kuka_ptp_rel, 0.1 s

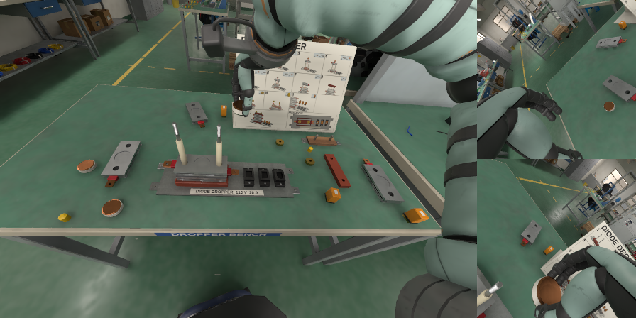R joints 126 70 -70 118 123 -114 119, 508 -133 225, -1 -1 -100, 100 -10 -1, 33, tips 11 14 104, 21 60 105, 6 60 105. L joints 125 107 -64 102 143 -110 54, 469 372 321, 0 0 -100, -98 21 0, 53, tips 13 -7 104, 20 -72 105, 6 -72 105. Torso joints 118. Base. Camera 236 -26 395, 60 -26 -76, -29 -95 9

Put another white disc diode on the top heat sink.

R: PTP_REL {A1 2.13, A2 -3.98, A3 -0.86, A4 -2.54, A5 0.86, A6 -0.41, A7 1.61}
R: GRIP(18.3)
L: GRIP(53.3)
